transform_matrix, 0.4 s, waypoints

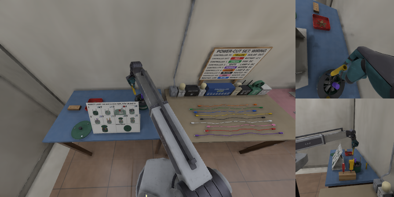R 616 498 285, -11 -22 -97, 46 85 -24, 0, tips 15 34 122, 16 63 122, 7 34 79, -8 30 71, -17 31 63. Base. Camera 28 192 893, 62 17 -77, 27 -96 0
matrix: -0.880 0.462 -0.111 0.616 0.475 0.853 -0.217 0.498 -0.005 -0.244 -0.970 0.285; gripper: 0.000; thumb: 0.015 0.034 0.122; index: 0.016 0.063 0.122; middle: 0.007 0.034 0.079; ring: -0.008 0.030 0.071; little: -0.017 0.031 0.063
base: 0.000 0.000 0.000

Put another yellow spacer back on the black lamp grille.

matrix: -0.876 0.462 -0.142 0.617 0.482 0.851 -0.207 0.496 0.025 -0.250 -0.968 0.275; gripper: 0.001; thumb: 0.015 0.037 0.121; index: 0.015 0.060 0.121; ring: -0.009 0.029 0.070; little: -0.017 0.032 0.064
